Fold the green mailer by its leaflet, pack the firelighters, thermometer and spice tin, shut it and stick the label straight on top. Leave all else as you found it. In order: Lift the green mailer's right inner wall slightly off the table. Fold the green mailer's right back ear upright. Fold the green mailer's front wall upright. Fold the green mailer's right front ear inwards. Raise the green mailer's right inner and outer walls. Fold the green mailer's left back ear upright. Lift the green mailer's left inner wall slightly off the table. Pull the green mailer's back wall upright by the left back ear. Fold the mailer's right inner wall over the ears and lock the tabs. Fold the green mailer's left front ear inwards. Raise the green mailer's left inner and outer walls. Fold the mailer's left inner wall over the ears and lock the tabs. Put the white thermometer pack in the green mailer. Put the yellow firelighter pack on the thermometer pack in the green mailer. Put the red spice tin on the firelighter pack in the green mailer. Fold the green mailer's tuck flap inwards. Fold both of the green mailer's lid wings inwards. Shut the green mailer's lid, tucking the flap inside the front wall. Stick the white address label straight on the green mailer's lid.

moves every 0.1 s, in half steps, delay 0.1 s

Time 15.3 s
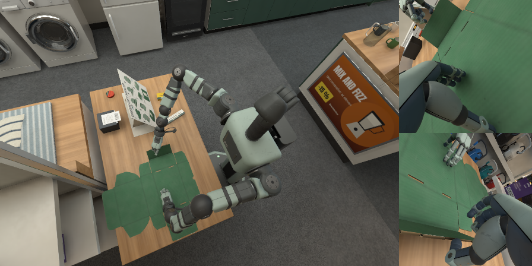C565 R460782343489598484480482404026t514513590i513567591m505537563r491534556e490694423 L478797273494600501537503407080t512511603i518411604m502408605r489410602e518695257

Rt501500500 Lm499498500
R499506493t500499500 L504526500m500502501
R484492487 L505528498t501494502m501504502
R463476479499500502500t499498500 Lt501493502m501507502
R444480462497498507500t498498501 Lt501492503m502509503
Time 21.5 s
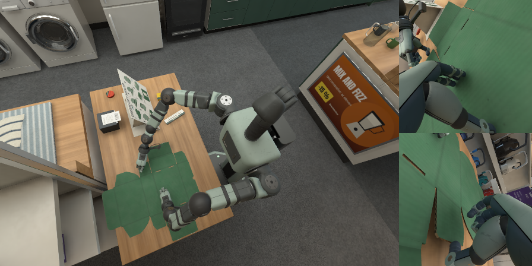C565 R436795319476594478493475403029t512510591i513567591m505537563r491534556e477708394 L477797274495600499537501407080t513510603i518412604m503405604r489410602e518694259

R507462477t501503499 Lm501509503
R510462470 L512530492i500499500m501510503
R512464466 Lm501511503
R509478473 Lm501511503
Rt502503499 Lt504496501m501512503
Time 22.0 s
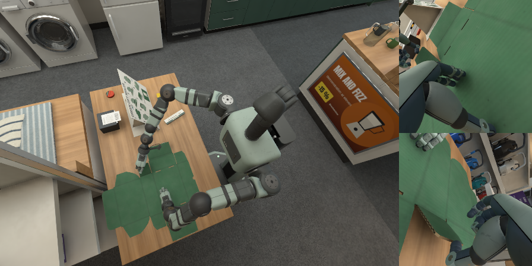C565 R438785314476594478493475403028t512511590i513567591m505537563r491534556e477700394 L477797274494600499537501407080t513510603i518411604m503406604r489410602e518694259

Li500499499m501513503
R501504492 Lm501514503
Rt501501500 L512530492m501515503
R499508497 Lm501516503
R493514519 Lm501517504
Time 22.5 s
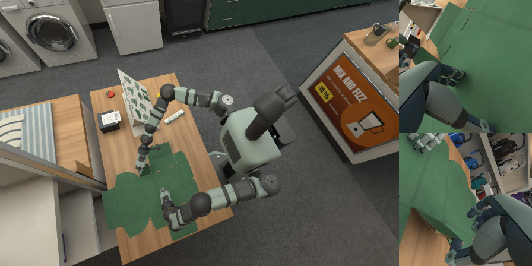C565 R438785314476594478493475403027t513513590i513567591m505537563r491534556e477700394 L477797275494600499537501407080t513510603i518412605m503406604r489410602e518694259

R489524532t501500500 Li500497499
R489536532500502500500t500499500 Lm501518504
R493546519 Li500497499m501519503
R496554509t499499500 Lm501520503
R502546494 Li500501500
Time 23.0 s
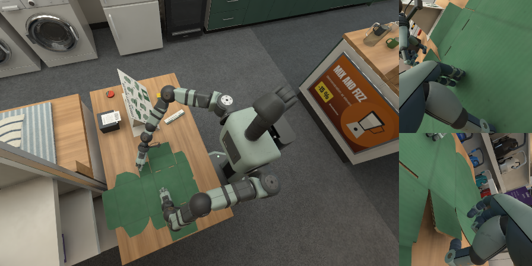C565 R435793320476594478492475403027t514512590i513567591m505537563r491534556e477704395 L477797275494600500537502407080t513510603i518410604m503406605r489410602e518694259

R509522473e500524485 Lm501521503
R513496462
R513472462 Lm501522502
R511460468 Lm501523502
R511458468
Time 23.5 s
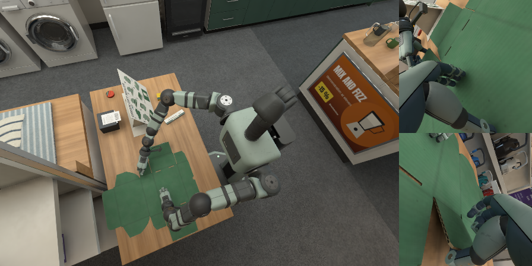C565 R438794314476594478492475403027t513512590i513567591m505537563r491534556e477708392 L477797275494600500537502407080t513511602i518411604m503407605r489410602e518694259

R512462464 Lm501524502
R514470458
R517476453 Lm501524502
R518486449 Lt503494501m501525502
R517498451
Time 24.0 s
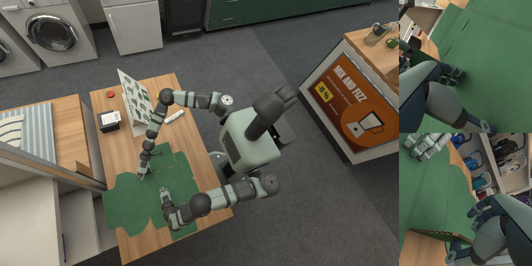C565 R441786305476594478492475403028t513511590i513567591m505537563r491534556e476701388 L477797275494600500537502407080t513512602i518411604m503408605r489410602e518694259

R517510451 Lm501525502
R516522455
R513532462
R510542470 Lm501520502
R506548479t500500501e504546478
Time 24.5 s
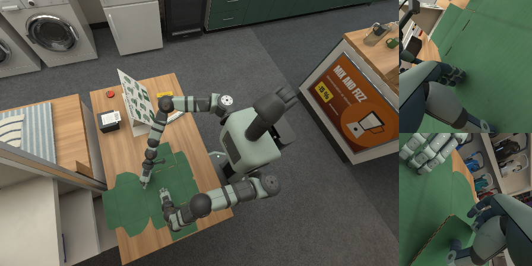C565 R446791294476595478492475403027t513512590i513567591m505537563r491534556e476704379 L477797274494600501537503407080t513510602i518411604m504414605r489410602e518694258

R505542487 Lm501517502
R502526494 Lm501515502
R500500496
R501472498t501499500 Lt502495501m501513503
R498448499t501499500 Lm501512503
